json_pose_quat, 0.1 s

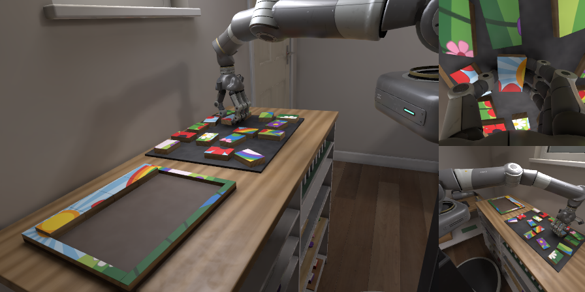R 512 -582 44, -3 2 -100, -81 58 4, 48, tips 0 -38 175, 30 33 178, 0 34 178, -30 34 178. Base. Camera 448 625 385, 10 -93 -36, -99 -7 -8
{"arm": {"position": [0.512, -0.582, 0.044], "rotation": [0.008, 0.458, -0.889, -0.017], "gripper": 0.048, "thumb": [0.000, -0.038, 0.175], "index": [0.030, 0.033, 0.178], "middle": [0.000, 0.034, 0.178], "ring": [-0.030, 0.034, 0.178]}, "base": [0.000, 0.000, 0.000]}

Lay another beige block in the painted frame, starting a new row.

{"arm": {"position": [0.515, -0.574, 0.072], "rotation": [0.009, 0.476, -0.879, -0.015], "gripper": 0.033, "thumb": [0.000, -0.013, 0.168], "index": [0.030, 0.020, 0.175], "middle": [0.000, 0.021, 0.175], "ring": [-0.030, 0.022, 0.175]}}
